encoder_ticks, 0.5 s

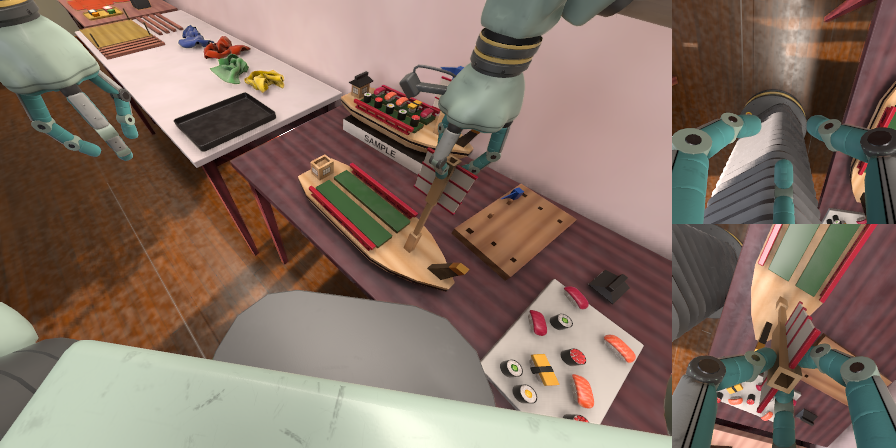R joints 112 33 -86 109 -112 123 -101, 429 -128 320, 2 -2 -100, 73 -68 3, 18, tips 0 -16 145, 15 9 146, -15 9 146. L joints 129 70 -97 110 -126 147 -18, 368 393 358, 0 0 -100, 100 -6 0, 46, tips 0 31 146, 27 -16 147, -26 -16 147. Torso joints 362. Base. Camera 98 12 587, 58 8 -81, 14 -99 0
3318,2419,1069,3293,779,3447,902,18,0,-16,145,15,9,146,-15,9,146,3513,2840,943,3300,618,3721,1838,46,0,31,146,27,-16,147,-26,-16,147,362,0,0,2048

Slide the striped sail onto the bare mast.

3300,2423,1067,3307,771,3433,918,4,0,-9,142,-3,3,137,4,3,137,3513,2840,943,3301,618,3721,1838,46,0,31,147,27,-16,147,-27,-16,147,362,0,0,2048
